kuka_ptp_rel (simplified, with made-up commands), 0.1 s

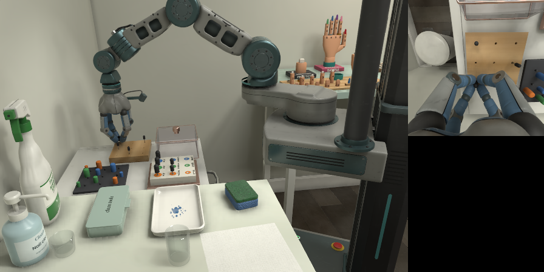R joints 10 -29 49 77 0 54 -53, 671 128 52, 0 0 -100, 30 95 0, 10, tips 0 -14 158, 16 0 158, 0 16 157, -16 0 158. Torso joints 498. Base. Camera -20 951 485, 38 -84 -40, -92 -39 -4

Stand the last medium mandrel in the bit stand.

PTP_REL {A1 -0.03, A2 0.04, A3 -0.03, A4 -0.10, A5 0.00, A6 0.14, A7 -0.01}
GRIP(2.5)
SET_index({index_x -1.4, index_y 0.0, index_z 0.0})
SET_ring({ring_x 1.3, ring_y 0.0, ring_z 0.1})
